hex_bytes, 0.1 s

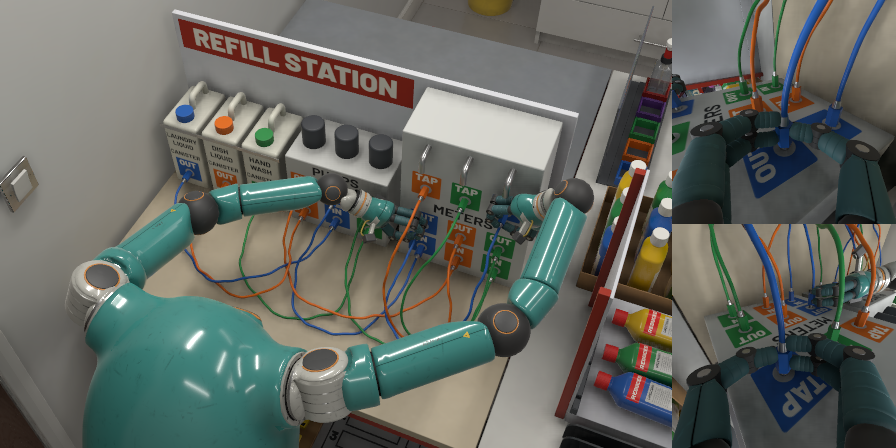R 298 1371 1130, -45 80 40, -75 -58 31, 7, tips 0 -14 130, 12 9 131, -12 12 131. L 141 1495 1201, 85 49 -19, -44 86 28, 7, tips 0 13 130, 12 -10 131, -12 -12 131. Base. Camera 1623, -3 77 64, 100 3 0

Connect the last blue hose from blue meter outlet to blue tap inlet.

7EA7FD800800800800FFF8008008008008008008008008007DF80A80F800800800FFF800800800800800800800800800800800800
